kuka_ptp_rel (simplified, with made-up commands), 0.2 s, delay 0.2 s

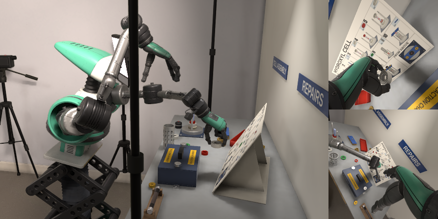R joints 127 51 -48 90 -85 115 -159, 435 -245 423, 0 -1 -100, 91 42 0, 96, tips 15 -12 123, 21 106 124, 4 106 125, -13 107 122, -28 104 102. L joints 111 -13 -83 43 57 -80 38, 658 -119 136, 6 26 -96, -97 25 0, 25, tips 15 -20 124, 16 -74 125, 6 -45 65, -10 -42 58, -22 -41 52. Torso joints 173. Base. Camera 601 -1357 629, -13 95 -28, 99 13 1

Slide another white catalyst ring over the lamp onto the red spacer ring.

R: PTP_REL {A1 -0.05, A2 0.18, A3 0.08, A4 0.06, A5 0.07, A6 0.00, A7 -0.07}
L: PTP_REL {A1 0.03, A2 -0.19, A3 -0.02, A4 -0.19, A5 -0.01, A6 -0.01, A7 -0.01}
L: GRIP(9.5)
SET_base({forward 8.8, left 0.0, turn_left 4.58})
